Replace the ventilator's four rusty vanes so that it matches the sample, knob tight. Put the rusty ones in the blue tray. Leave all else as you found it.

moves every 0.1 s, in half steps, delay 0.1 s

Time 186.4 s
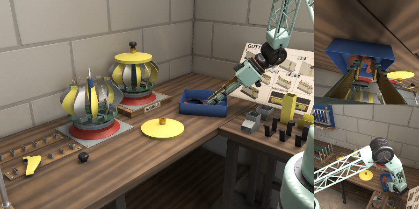C522 R559632588430570514480500402034e610470519

hold
R511484495
R518468487499502498500
R497450468497504495500
R463446448494506492503
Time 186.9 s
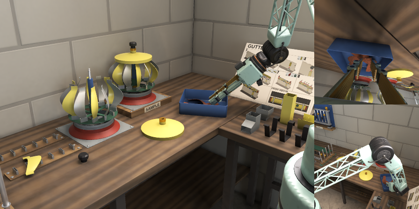C522 R561629587431571515479500402034e611466517

R436450433492506489500
R430462425491508487504
R423480422489508488500
R419488420489508488500
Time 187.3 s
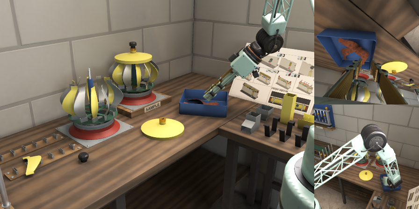C522 R551619574437576516473498404038e600450508

R419496420489508488500
R416500419489506488503
R416502419488506489500
R416502422488508489500
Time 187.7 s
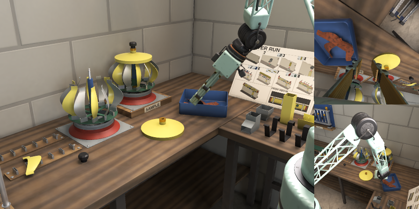C522 R534618558444582515466494406041e583440500

R416502422489508488500
R413502422489508488504
R411504426489508488500
R412504427489510488500
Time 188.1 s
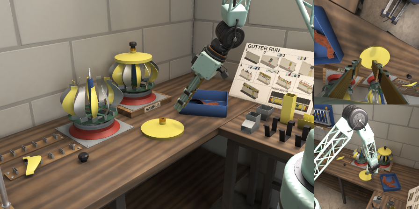C522 R516618542453587513459491409045e565434491

R411504428489510488500
R410502431489508488503
R410506434489508488500
R409506437489508488500
